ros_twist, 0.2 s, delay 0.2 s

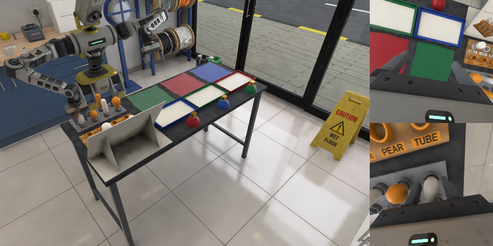R 376 -306 54, 0 0 -100, 1 -100 0, 52. L 418 229 266, 48 0 -88, 1 -100 0, 110. Base. Camera 1624 -572 967, -58 50 -64, 65 76 0

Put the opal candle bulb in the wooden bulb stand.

right_twist: {linear: {x: 0.000, y: 0.000, z: 0.000}, angular: {x: 0.00, y: 0.00, z: 0.00}}
right_gripper: {position: 0.044}
left_twist: {linear: {x: 0.000, y: 0.000, z: 0.000}, angular: {x: 0.00, y: 0.00, z: 0.00}}
left_gripper: {position: 0.110}
cmd_vel: {linear: {x: 0.000, y: 0.000}, angular: {z: 0.00}}
